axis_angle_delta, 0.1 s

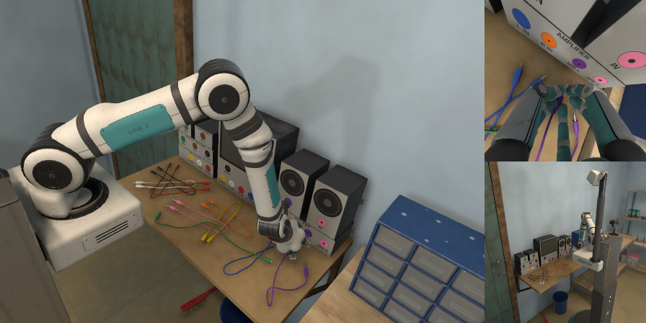R 596 -291 59, 64 0 -77, -23 -95 -20, 23, tips 0 -16 147, 15 -5 147, 9 12 147, -19 18 150, -25 -3 150. Base. Camera -96 -623 853, 63 55 -55, 69 -72 7

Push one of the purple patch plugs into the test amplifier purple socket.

position: 2.2 0.3 0.1; rotation: 0.01 -0.65 -0.76 0.7; gripper: 0.6; thumb: 0.0 0.1 0.0; index: 0.0 0.0 0.0; middle: 0.0 0.0 0.0; ring: 0.4 -1.6 -0.7; little: 1.1 1.0 -0.6
base: 0.0 0.0 0.0
